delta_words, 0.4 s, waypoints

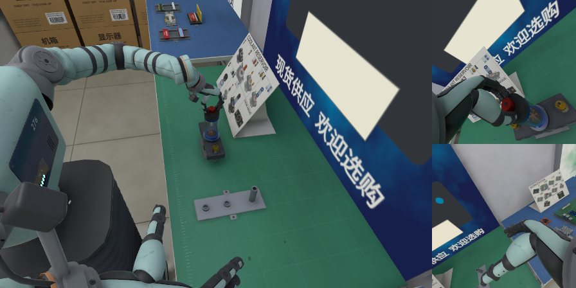R -13 272 109, 27 48 83, 82 33 -46, 81, tips 13 -10 103, 18 89 104, 3 90 105. L 2 592 709, 0 100 0, -88 0 -48, 32, tips 13 -17 104, 20 -62 105, 6 -61 105. Base. Camera 801, 2 74 67, 100 -3 0

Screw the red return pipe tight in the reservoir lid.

R near 1 tipaway 0 L right 1 tipaway 1 ccw 38 close 9t500495500i500505500m500504500 B501500500
